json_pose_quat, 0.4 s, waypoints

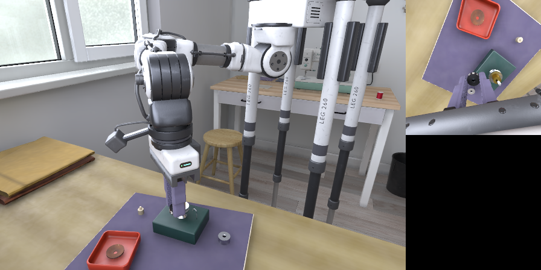R 759 189 110, 0 1 -100, -25 -97 0, 23. Camera 973 508 399, -61 -70 -38, -75 66 0
{"arm": {"position": [0.759, 0.189, 0.110], "rotation": [0.002, -0.992, 0.126, 0.002], "gripper": 0.023}}

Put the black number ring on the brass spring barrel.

{"arm": {"position": [0.721, 0.150, 0.120], "rotation": [0.001, -0.992, 0.126, 0.005], "gripper": 0.020}}
